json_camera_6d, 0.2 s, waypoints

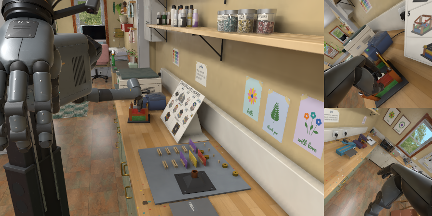R -160 16 358, -1 94 33, 19 32 -93, 96, tips 17 -13 122, 29 106 123, 6 107 125, -18 107 121. L -147 5 1723, 0 92 38, -5 38 -92, 17, tips 17 -30 124, 25 -64 125, 6 -63 125, -13 -40 66. Base. Camera 660, 0 -95 -32
{"right": {"position": [-0.160, 0.016, 0.358], "rotation": [0.982, -0.057, 0.181, 0.189, 0.322, -0.927], "gripper": 0.096, "thumb": [0.017, -0.013, 0.122], "index": [0.029, 0.106, 0.123], "middle": [0.006, 0.107, 0.125], "ring": [-0.018, 0.107, 0.121]}, "left": {"position": [-0.147, 0.005, 1.723], "rotation": [0.999, 0.017, -0.044, -0.047, 0.380, -0.924], "gripper": 0.017, "thumb": [0.017, -0.030, 0.124], "index": [0.025, -0.064, 0.125], "middle": [0.006, -0.063, 0.125], "ring": [-0.013, -0.040, 0.066]}, "base": [0.000, 0.000, 0.000]}

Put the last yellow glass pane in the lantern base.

{"right": {"position": [-0.160, 0.016, 0.357], "rotation": [0.982, -0.061, 0.181, 0.191, 0.321, -0.928], "gripper": 0.096, "thumb": [0.017, -0.013, 0.122], "index": [0.029, 0.106, 0.124], "middle": [0.006, 0.107, 0.125], "ring": [-0.018, 0.107, 0.121]}, "left": {"position": [-0.136, -0.027, 1.688], "rotation": [0.999, 0.018, -0.044, -0.047, 0.380, -0.924], "gripper": 0.019, "thumb": [0.017, -0.030, 0.123], "index": [0.025, -0.064, 0.125], "middle": [0.006, -0.063, 0.125], "ring": [-0.013, -0.040, 0.066]}, "base": [0.000, 0.000, -0.001]}
